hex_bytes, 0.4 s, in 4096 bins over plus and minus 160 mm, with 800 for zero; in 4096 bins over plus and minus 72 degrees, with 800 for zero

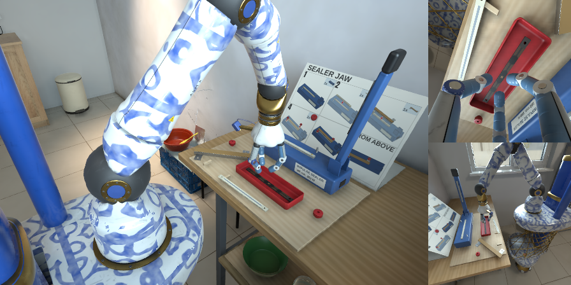R 142 512 674, 0 100 0, 80 0 59, 26, tips 0 -21 147, 18 10 147, -18 10 147. Base. Camera 1355, 0 54 84, 100 1 0

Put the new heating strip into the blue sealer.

8026F78A0800800800D15800800800800800800800800800800800800
